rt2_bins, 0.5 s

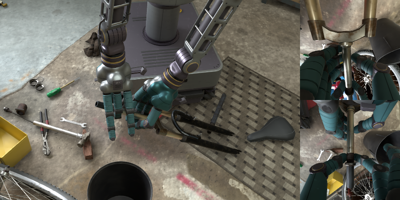R 565 -324 377, 15 0 -99, 99 6 15, 13, tips 0 -22 231, 37 125 232, 0 19 233, -37 134 229. L 580 -231 301, 8 -51 -86, 99 -2 11, 9, tips 0 18 230, 37 -20 234, 0 -19 234, -37 -13 233. Camera 1372 -420 1402, -62 18 -76, 20 98 7

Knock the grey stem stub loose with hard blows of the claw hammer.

0 128 128 128 128 128 128 255 128 128 128 128 128 128 128 128 128 128 128 128 128 128 128 128 128 128 181 128 131 127 128 123 127 128 119 127 128 125 127
